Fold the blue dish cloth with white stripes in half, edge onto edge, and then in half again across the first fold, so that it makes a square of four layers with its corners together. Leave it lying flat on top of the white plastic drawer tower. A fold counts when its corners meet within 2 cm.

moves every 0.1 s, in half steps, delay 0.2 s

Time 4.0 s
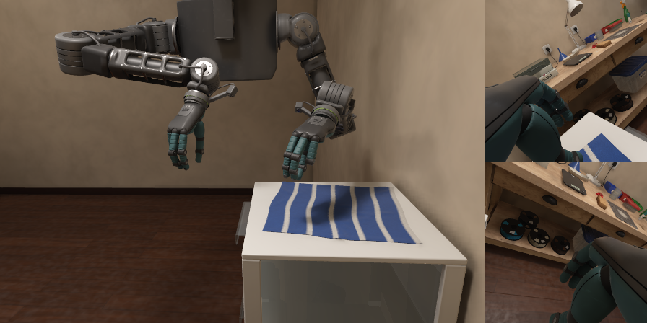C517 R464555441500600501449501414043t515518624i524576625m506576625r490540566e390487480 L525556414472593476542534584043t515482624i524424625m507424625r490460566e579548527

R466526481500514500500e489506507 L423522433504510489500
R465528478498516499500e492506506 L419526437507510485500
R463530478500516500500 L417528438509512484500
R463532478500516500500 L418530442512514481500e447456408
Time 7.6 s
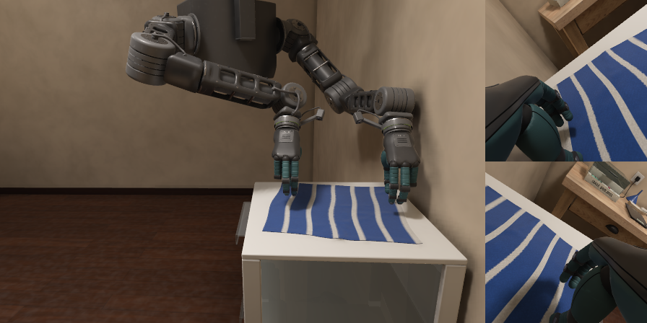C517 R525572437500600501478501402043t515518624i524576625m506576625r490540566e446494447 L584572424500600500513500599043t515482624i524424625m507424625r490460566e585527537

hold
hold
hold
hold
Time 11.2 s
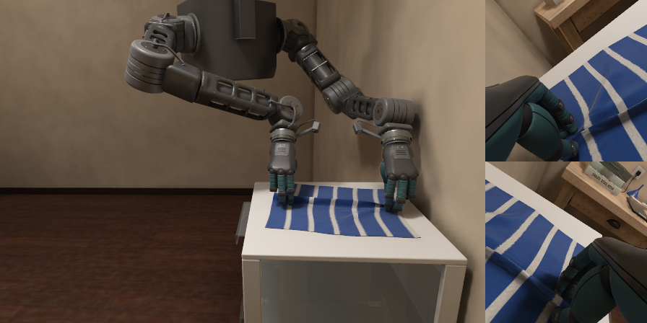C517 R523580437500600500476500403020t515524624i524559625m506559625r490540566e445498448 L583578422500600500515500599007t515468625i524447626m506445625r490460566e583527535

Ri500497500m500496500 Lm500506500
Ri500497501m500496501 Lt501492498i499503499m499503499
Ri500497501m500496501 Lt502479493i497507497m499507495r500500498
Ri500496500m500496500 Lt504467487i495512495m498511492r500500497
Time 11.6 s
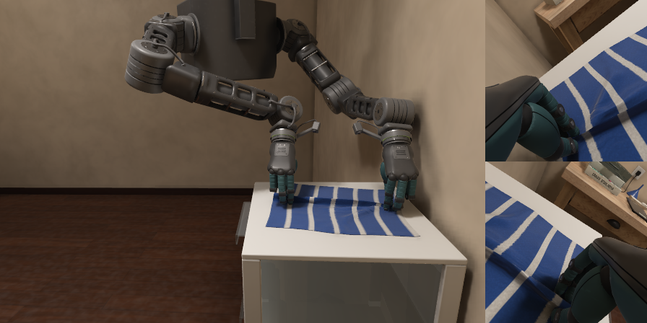C517 R523580437500600500476500403016t515523624i523555625m506554625r490540566e445498448 L583578422500600500515500599000t515467625i524452625m507451626r490460566e583527535

R498512508i500495500m500495500 L499514508t504465484i495514493m499514491
Ri501496499m500496500 Lm498513492r500500497
Rt500503500m500499500 Lr500500497
Rt501514498i499497499m499497498r500500499
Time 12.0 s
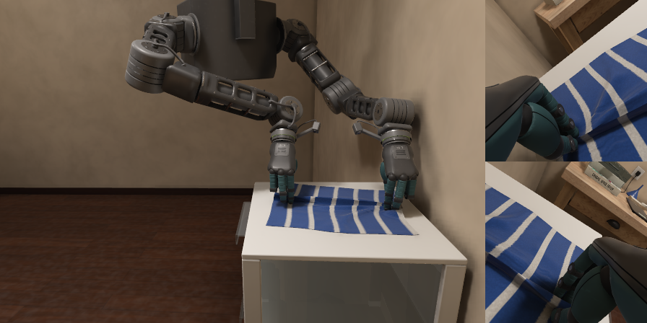C517 R523580437500600500476500403010t515523624i523549625m506548625r490540566e445498448 L582578422500600500515500599000t515464625i524452625m507451625r490460563e582527535

R496510505t502525494i497493497m499493495r500500497 Lr500500497
Rt504533488i495488494m498487492
R495510503i496488494r500500497 Lr500499497
Rt503527489m497488493r500500497
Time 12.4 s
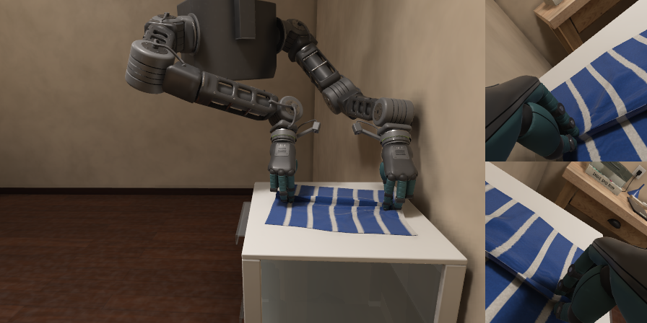C517 R523580437501600501477501403000t515532623i523546624m507545623r490540564e445498448 L582578422500600500515500599000t514463625i524452625m505451624r490460560e582527536

Rm498487493 Lr500499498
Rt503527489i495488494r500500497 Lr500499498
Rt504528489i495487494r500501497
Lr500499499
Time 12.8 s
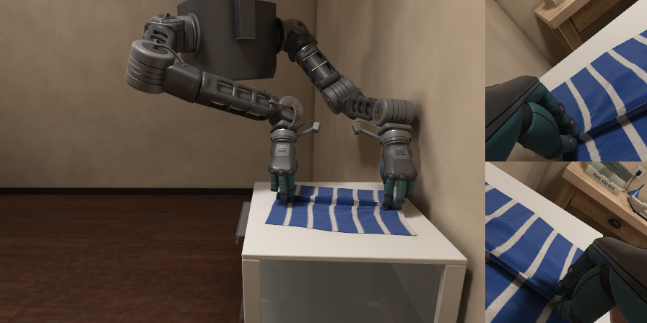C517 R523580437501600500477501403000t515533623i523545624m506545624r490540561e445498448 L582578422500600500515500599000t514463625i524452625m505451624r490459557e582527536

Rr500501497
Rt504529488r500501498 L502512507r500499500
Rr500501498
R495502503r500501499 L501504504
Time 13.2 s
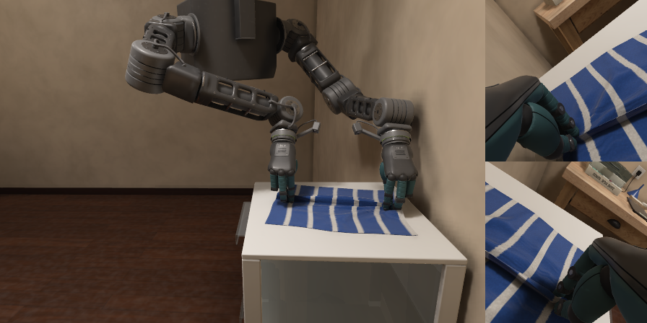C517 R523580437501600500477501403000t515533623i524545624m506545624r490541557e445498448 L582578422500600500515500599000t514463625i524452625m505451624r490457556e582527536

R494486500r500501499 L499490502
R492464491497498501500 L499468496500498500500
R492440481496498501500 L496444486496498501500
R491428468493496502500e478460489 L493428475493498502500
R487422460491496501500e478454489 L491426470491498501500
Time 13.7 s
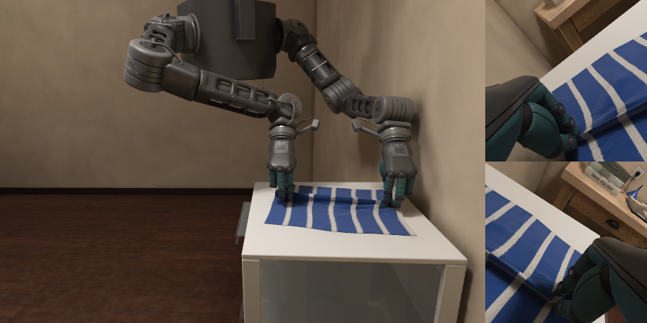C517 R522577437500600500477500403000t515533623i524545624m506545624r490543556e444497448 L582576422500600500515500599000t515462624i524452625m505451624r490457556e583527535

R485422453491494503500e476454490 L488426465491498501500
R481426448491494503500e471458493 L487428462489498501500
R480430443489494503500e466462495 L484432457489498501500
R480436437487494502500e465464497 L484440453487498500500
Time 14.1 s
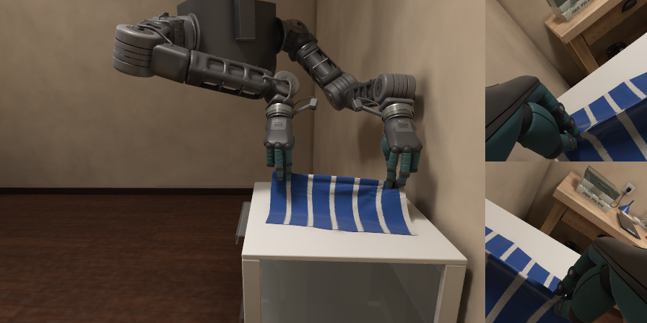C517 R520561429499600494480494402000t515533623i524545624m506545624r490543556e439488446 L580560416499600494513506599000t515462624i524452625m505451624r490457556e583523532

R478442432485492501500e466470500 L483446448485496501500
R476450429485492501500e464472501 L483452448485496501500
R477456434487492502500e468476502 L482458450487496502500
R481464440487494502500t503529488e474480502 L485466455487498500500
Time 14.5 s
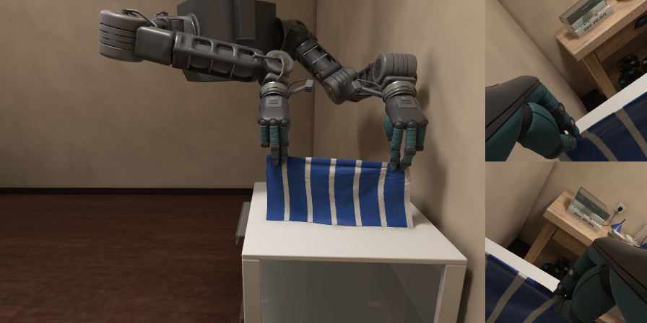C517 R516547416498599485485485402000t515533623i524545624m506545624r490543556e432481445 L577547406498599485512515598000t515462624i524452625m505451624r490457556e581517525

R484472451489494501500 L488474465489498501500e493474481
R489482463491496501500 L491484474492498499500e500476485
R491490474 L495486482e499480489
R495496488497498501500 L497494491497500501500e499492496
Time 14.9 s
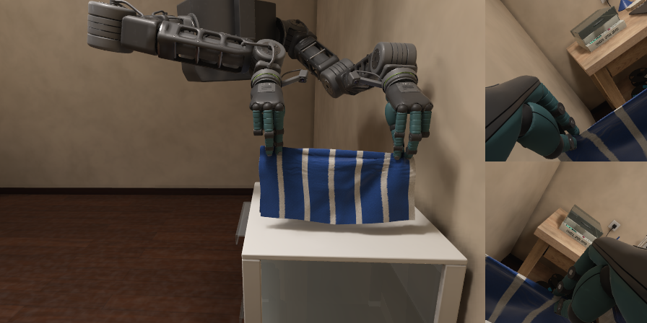C517 R512539403498597477490477403000t515534623i524545624m506544624r490543556e427476446 L573540396498597477509523597000t515462624i524452625m505451624r490457556e577511520

hold
hold
hold
hold
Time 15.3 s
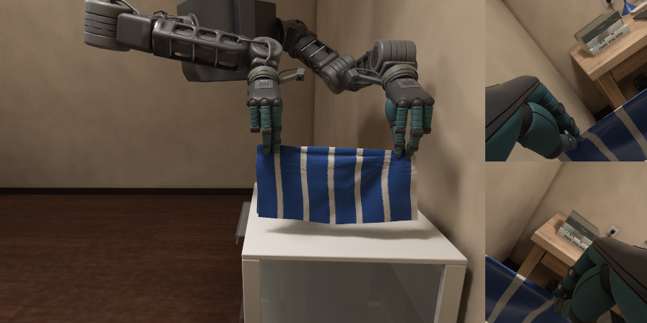C517 R510538399497597474491474404000t515534623i524545624m506544624r490543556e425476446 L572538394497597474509526596000t515462624i524452625m505451624r490457556e577508519

hold
L502500501
R500500500
hold
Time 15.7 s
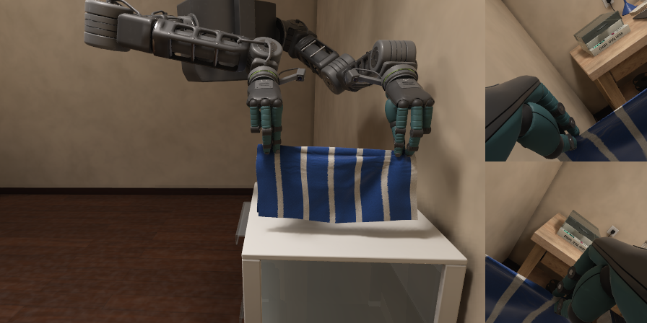C517 R510538399497597474491474404000t515534623i524545624m506544624r490543556e425476446 L572538394497597474509526596000t515462624i524452625m505451624r490457556e577508519

hold
hold
R502510513498500499500 L502510513498500499500
R503522530 L503522530
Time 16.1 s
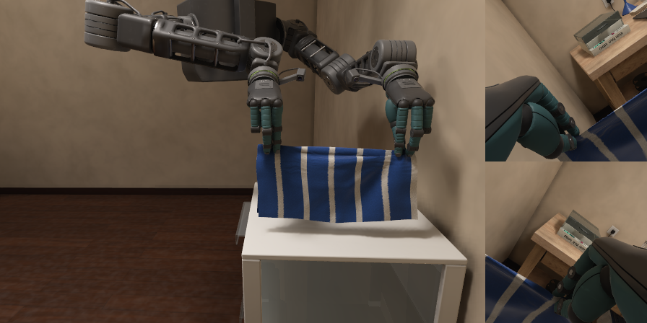C517 R510538399497597474491474404000t515534623i524545624m506544624r490543556e426476446 L572538394497597474509526596000t515462624i524452625m505451624r490457556e577508519

R503538549496500501500 L505540550496500501500
R504546560496500501500 L507548559
R506554567496500501500 L508556568496500501500
R507560571496500501500e525530500 L507558571494500500500
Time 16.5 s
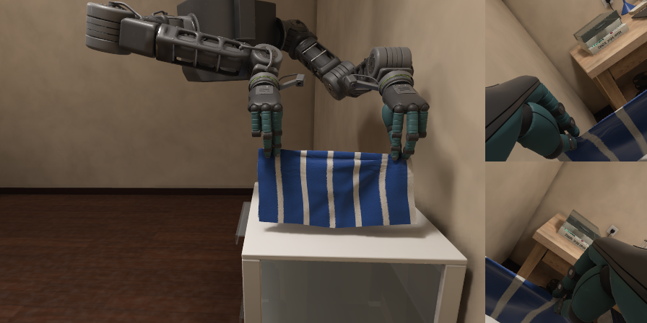C517 R511542405498596473491472404000t515534623i524545624m506544624r490543556e426478446 L573542399498596473509528596000t515462624i524452625m505451624r490457556e581515524

R509562572494500500500e534532500 L508562574493500502500e530556583
R509564572494500500500e535536501 L508564574495500503500e531546581
R509566570496500501500 L509566572496500501500
R507564569496500501500 L505566569496500501500
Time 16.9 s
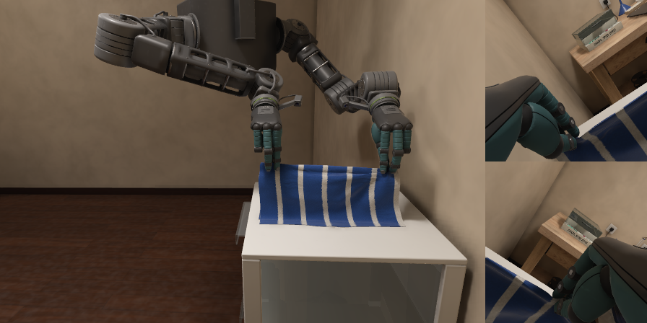C517 R512553419497595469491469405000t515534623i524545624m506544624r490543556e431484446 L574553413498595469509532595000t515462624i524452625m505451624r490457556e586529540

R505562564496500501500 L505562564495500503500
R507558559496500501500 L507558559496500501500
R506550548496500501500e534534511 L506550548496500501500
R502540539e530526510 L502540539
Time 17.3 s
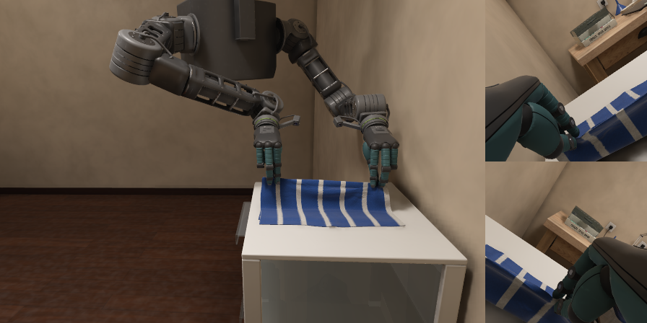C517 R514567433497594465492465407000t515534624i524545624m506544624r490543556e439494447 L576567428497594465508535593000t515462624i524452625m505451624r490457556e589537556

R502528526497500501500 L502528528497500501500
R503522518 L502522520
R501510509
L501504503
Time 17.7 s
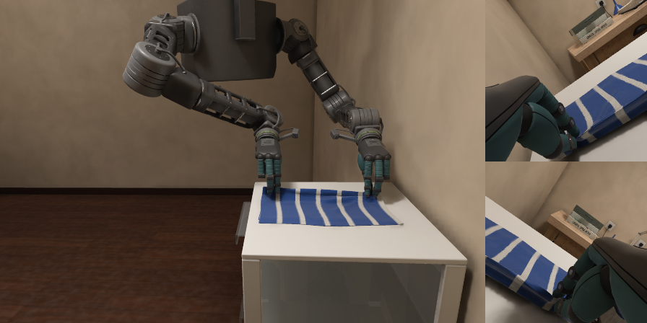C517 R515575442496593463492463408000t515534624i524545624m506544624r490543556e445500449 L576575436497593463508537593000t515462624i524452625m505451624r490457556e590540566

hold
hold
Rt503528489 Lt504469485
Rt502522492i497495497m500495495r500499502 Lt503477490i497508496m500506495r500501502
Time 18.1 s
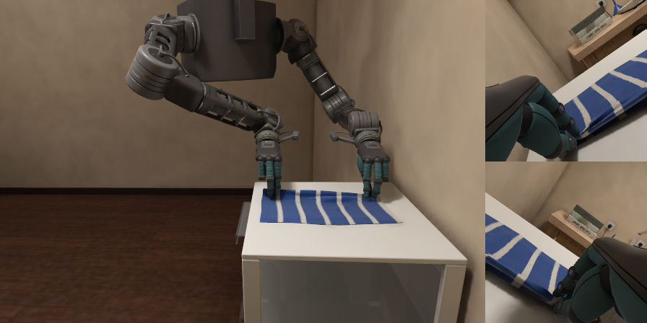C517 R515577443496593463492463408000t515534624i524545624m506544624r490543556e446501450 L577577437497593463508537592000t515462624i524452625m505451624r490457556e590541567

R500500500t501508498i499507501m501509500r500499505 Lt501494497i500495500m501495499r500501505
Rt500497500i500516501m500518501r500498509 Lt500507500i500491500m501487501r500503509
Rt499494501i500515501m499516501r500498508 Lt500510501i500486501m501486502r500502508
Rt498492502i500514500m499514502r500499505 Lt500512502i499487500m501489502
Rt499496501i500506500m499505501r500500502 Lt500505500i499493500m500496500
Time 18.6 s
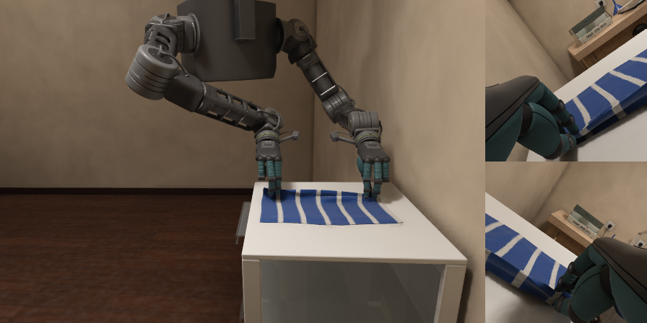C517 R515577443496593463492463408000t516537623i524553625m507552624r490542560e446501450 L577577437497593463508537592000t515460623i524447625m506446624r490459561e590541567

Ri500501500m500501500r500500501 Lt500503500
R500498500t500495500i500504500m500504500 L500498500t500507500i500496500m500496500
R499482497504494499500t500494500m500505500 L497482501504496499500t500509500i500495500m500494500
R499464496509490499500 L496464501509490499500t500509500m500495500
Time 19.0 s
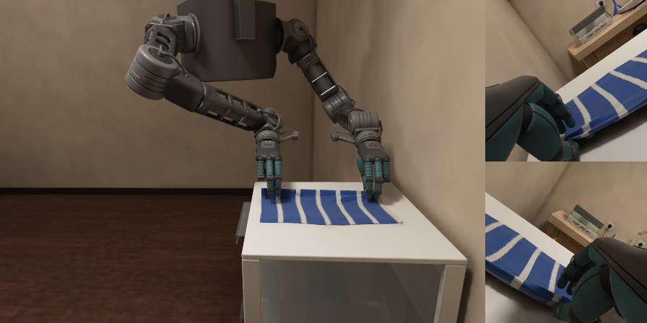C517 R515577443496593463492463408020t515530624i524565625m506565626r490541566e446501450 L577577437497593463508537592018t515469624i523436625m506436625r490460566e590541567

R498454493517484499500i500502500m500502500 L490454499515484499500t500503500
R498456493521482500500e452452487 L488456498521482500500t500499500
R498462493521482500500e455454490 L490460499523482501500
R500470494519484500500 L492470499521484500500
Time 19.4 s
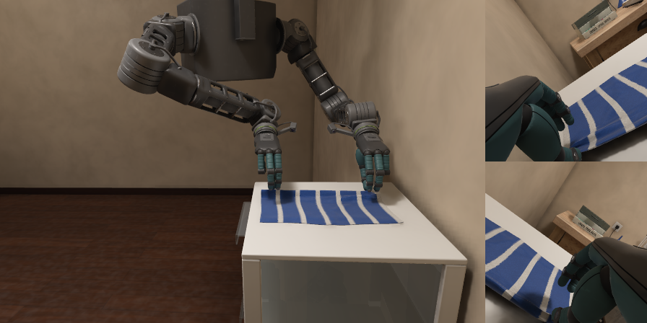C517 R515572443498594467496467406029t515525624i524569625m506569626r490540566e440497448 L576572438499594467504533594031t515478624i523431625m506431625r490460566e588541565

R501480496516486501500 L494480500517488499500
R499486497514490502500 L494484500513490500500
R501490498508494501500 L497492501508494501500
hold
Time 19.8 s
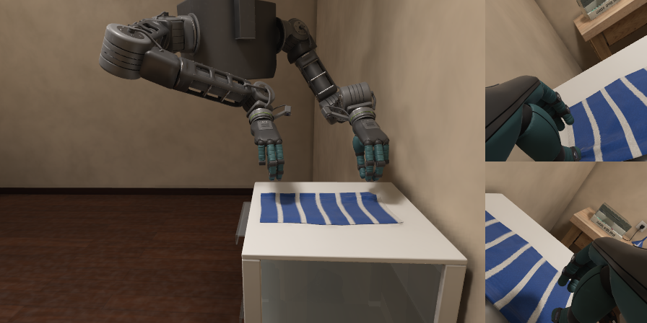C517 R515565442502598482509482402030t515524624i524569625m506569625r490540566e432489446 L574564438501598483491518598030t515476624i523431625m506431625r490460566e585540558

hold
hold
hold
Lt500504501i500494501m500504498
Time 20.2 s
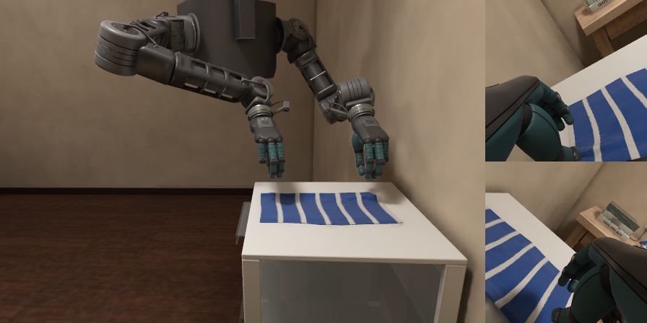C517 R515563442502599486512486402030t515524624i524569625m506569625r490540566e430488446 L574563438502599486488514598030t515476624i523431625m506431625r490460566e585540556

L500500500t500514502i498482502m499517487
Lt500525501i496473501m499523470
Lt501528499i494471498m500520459
Lt500524497i494480496m501508467
Lm501501481
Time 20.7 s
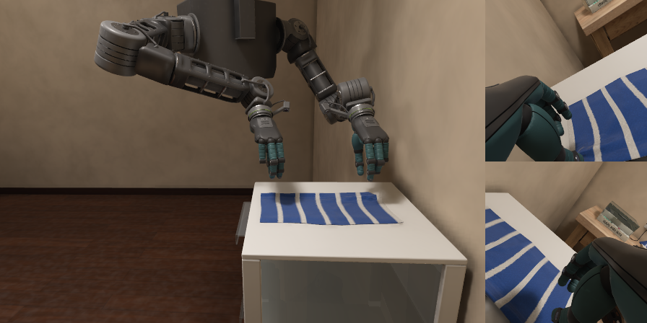C517 R515563442502599486512486402030t515524624i524569625m506569625r490540566e430488446 L574563438502599486488514598042t515488626i522414627m505447612r490460566e585540556

Lm500501491
Li499497499m500501495
hold
hold
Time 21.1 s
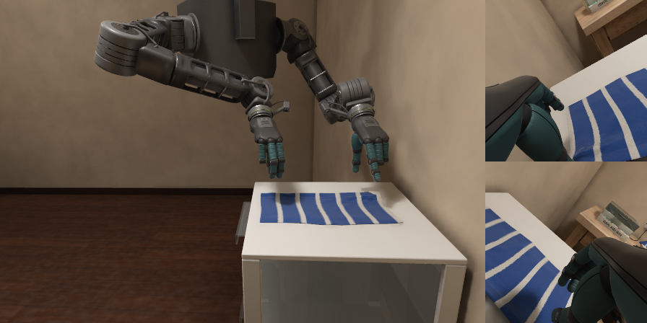C517 R515563442502599486512486402030t515524624i524569625m506569625r490540566e430488446 L574563438502599486488514598070t515512623i516398625m506455577r490460566e585540556

Rt500496501i499505501m500496498
Rt500485502i497517502m499483486
Rt500473501i497529501m499476469
Rt501469498i495527499m500478459
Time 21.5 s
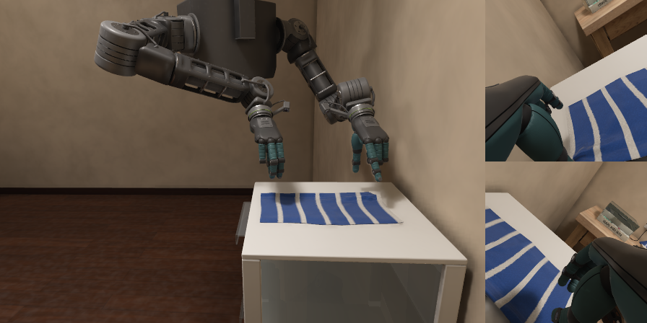C517 R515563442502599486512486402031t515524625i524570626m506569625r490540566e430488446 L574563438502599486488514598071t515512623i515395624m506456574r490460566e585540556

Rt500477496i494520496m501492467
Rm501500481
Ri497505498m500500491
Rt500498500m500499495
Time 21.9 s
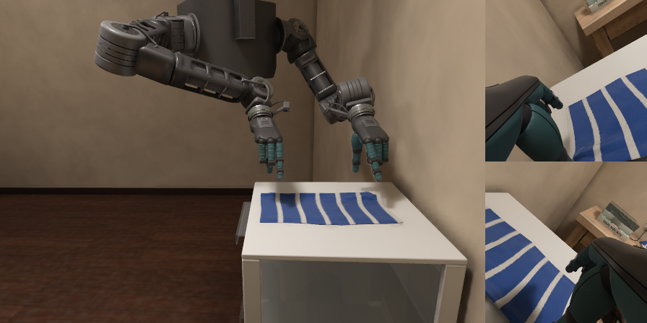C517 R515563442502599486512486402064t515493624i518601626m506543584r490540566e430488446 L574563438502599486488514598071t515512623i515394624m506456574r490460566e585540556

hold
Rm500500499
hold
R501500498t500511502i499495502 Lt500495501i500505501
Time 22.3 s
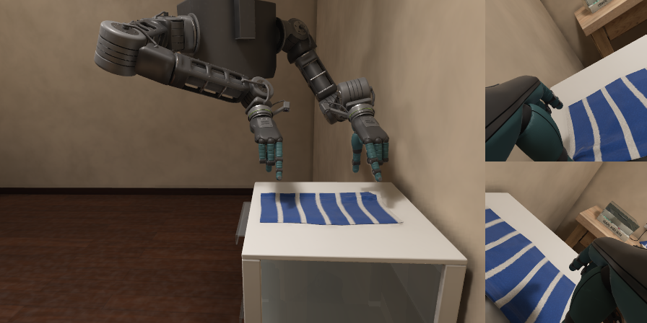C517 R515563442502599486512486402072t515487623i515605624m506543574r490540566e430488446 L574563438502599486488514598071t515512623i515394624m506456574r490460566e585540556

R504500489504492499500t500517501i499488501 L495498503503494503500t500489501i500511501
R509498478509484497500 L491498508508486507500t500485501i500512501
R513496466513478493500t500511500i500488500 L484498510509478511500t500487500i500514500
R517496459515474492500t500506500i501488500 L482498511510474514500t500488500i500513500
R522498457517470493500t500508500i500488500e470478503 L481498513510472514500t500498500i500503500e488502490
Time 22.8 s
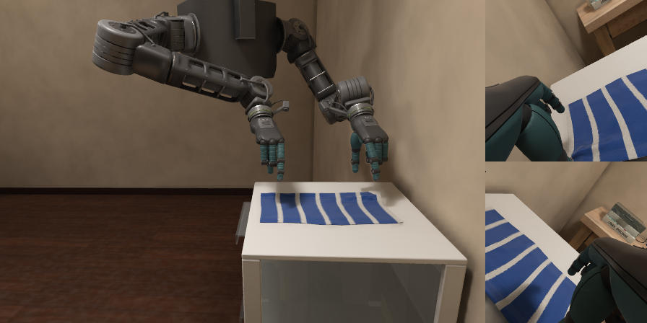C517 R516564440503599489517489402051t515502624i515594625m506544574r490540566e428487446 L573563439500599489483511598056t515502624i515405625m506456574r490460566e584540556

R523498459515468492500i500495500e479478502 L479498512508470513500t500488500i500510500m500500499r500500499e501496490
R525500462515468492500t500505500i500497500 L480500510506470514500t500494500i500504500m500501500r500500501e506494494
R525502466515468492500t500504500i500495500m500500499 L475502511505468516500t500496500e504494493
R525502466515468492500t500501500i500498500m501500500 L476504509503468516500t500497500i500505500r500500501e504496493
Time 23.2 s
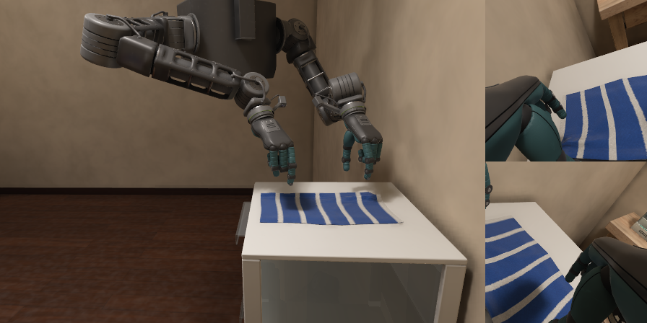C517 R521563432509600502536498407037t515511624i515582625m506544574r490540566e422483447 L569563442492599494463502593042t515492624i515415625m506456574r490460566e581541554

R527502469513468493500t500504500i500494500m500500499r500500499 L477502505501468515500t501488499i501514499m500500497r500500497e502496494
R527504473513470493500t500499500i500502500m500500501r500500501 L475504505500468513500t500498500i500504500m500499500r500500499e501496496
R529506476513470493500t500499500i500502500r500500501 L475504505496468511500t500503500i499495500e499498497
R528508477511468493500r500500501 L475508505494468511500e489506501
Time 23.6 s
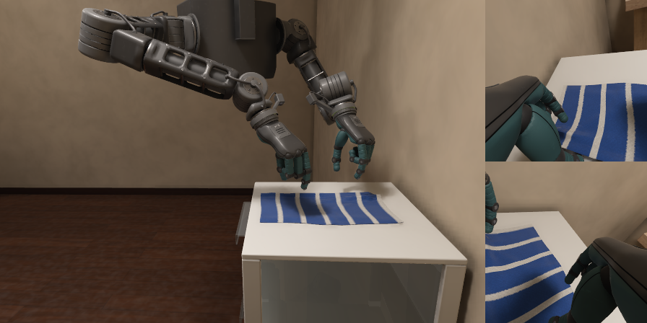C517 R526564425512598515557505418032t515514624i515578625m507544574r490540566e422480447 L563564444482598493443495582028t515484624i516425625m506457574r490460566e582540553

R527508481511468493500 L473508504494468513500r500500501e487506500
R526508483511468493500 L472510502493468510500e489504496
R528510486508468494500 L477510499491466508500e483506495
R528510490508468494500 L478510497492466506500
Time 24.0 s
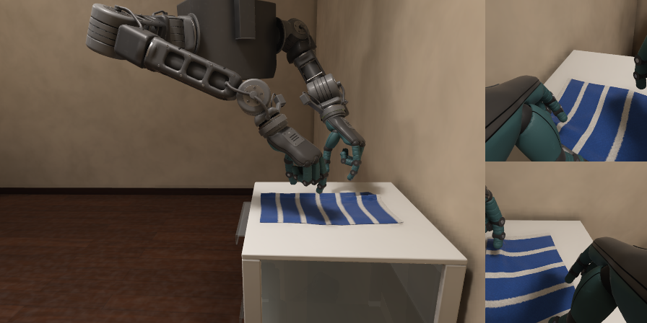C517 R532565421512596526574508433033t515513624i515580625m506544575r490540567e428479445 L558565444476596485426492567033t515486624i515420625m506456574r490460566e580540552

R525510493508468494500 L474510496492466504500
R525512495506466494500 L475512494494466500500
R525514495502466492500 L477514493492466498500
R523516499501466492500 L480514491492466498500
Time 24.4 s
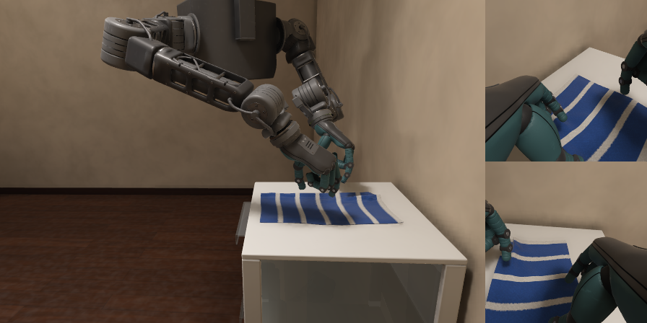C517 R537567418509593534587509452034t515513624i515580625m506544575r490540567e434487446 L553567443477593473412492548034t515487624i515420625m506456574r490460566e574542551

R519516500501468492500 L480516491495468496500
R516514501498472493500 L482514492499472496500e464494474
R514510502497476495500 L486512491500476494500e480488471
R511508504497482495500 L492508493500482494500e491486474
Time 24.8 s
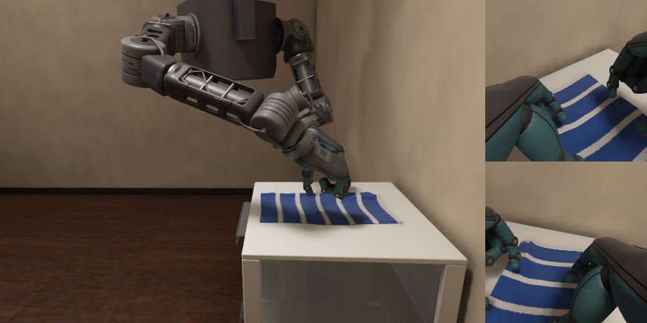C517 R542570418506592538597505474034t515513624i515580625m506544575r490540567e443496448 L549570441486592464403495525034t515487624i515420625m506456574r490460566e565543548

R508506502499486497500 L495506494501488496500e496488480
R502504501 L496504499501494498500
hold
L500500500
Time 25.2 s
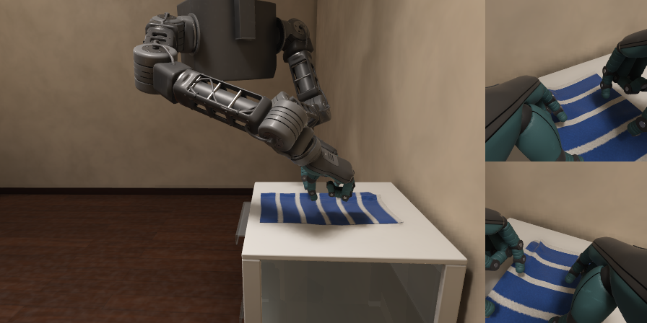C517 R544572419503593537599501488034t515513624i515580625m506544575r490540567e449499449 L547572440494593463401499512034t515487624i515420625m506456574r490460566e562541543

hold
R500504500 L500502500
R496520499 L507514504
R494536498500498500500 L512528508
R496538501 L511530506500498500500
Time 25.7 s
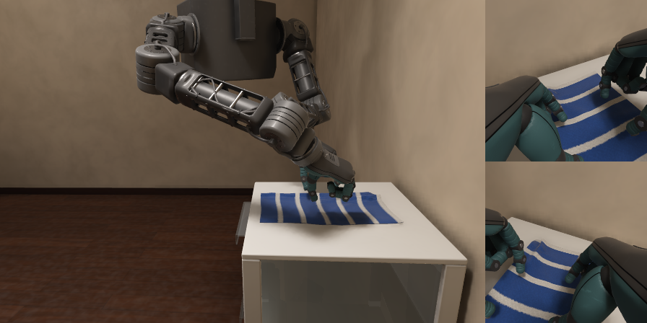C517 R544572418503593537599501489034t515513624i515580625m506544575r490540567e449500449 L547572440495593463401499511034t515487624i515420625m506456574r490460566e562541542

R499532504 L504524499
R499520502 L499516496
R499514504 L497512497
R500514506 L499508497
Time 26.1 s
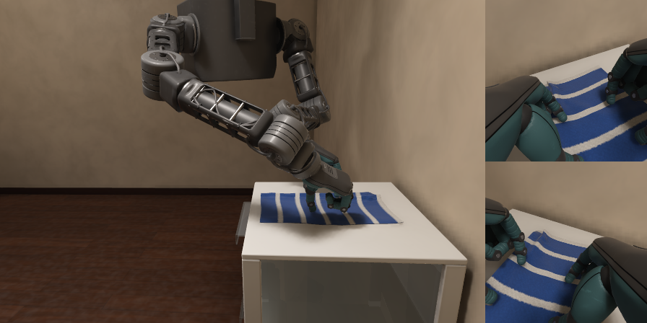C517 R543579419502593537599501490034t515513624i515580625m506544575r490540567e452504451 L549577441496593463401499510034t515487624i515420625m506456574r490460566e562542544

R498514506 L499510497
hold
Rt499502500 L499510504502500501500
Ri499502500 Li501500501
